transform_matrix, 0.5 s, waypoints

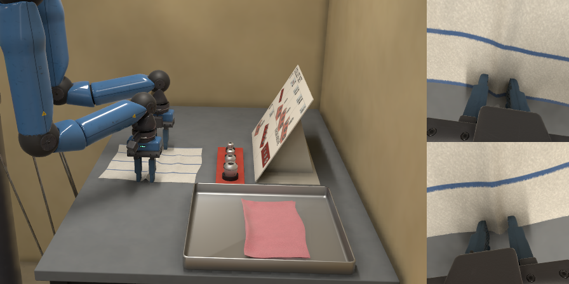R 341 -22 14, 0 0 -100, 98 -21 0, 29. L 395 232 14, 0 0 -100, -98 21 0, 29. Base. Camera 331 -1535 711, 13 92 -36, 99 -13 1
right matrix: 0.214 0.977 0.003 0.341 0.977 -0.214 0.003 -0.022 0.004 0.002 -1.000 0.014; gripper: 0.029
left matrix: -0.212 -0.977 0.003 0.395 -0.977 0.212 0.002 0.232 -0.003 -0.002 -1.000 0.014; gripper: 0.029
base: 0.000 0.000 0.000

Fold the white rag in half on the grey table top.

right matrix: 0.214 0.977 0.004 0.343 0.977 -0.214 -0.003 -0.023 -0.002 0.004 -1.000 0.009; gripper: 0.010
left matrix: -0.212 -0.977 0.003 0.396 -0.977 0.212 0.002 0.232 -0.003 -0.002 -1.000 0.009; gripper: 0.009
